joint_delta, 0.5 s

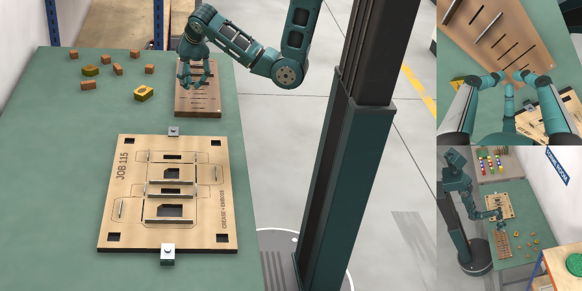R joints 21 -4 122 -28 -89 -138, 348 -159 78, 1 1 -100, -34 94 1, 16, tips 0 -17 153, 14 8 153, -15 9 153. Torso joints 806. Base. Camera 375 1215 853, -7 -80 -59, -100 4 6

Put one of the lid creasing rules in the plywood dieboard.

R632560416464493556501t500501500i500500500m500500500 B500500500
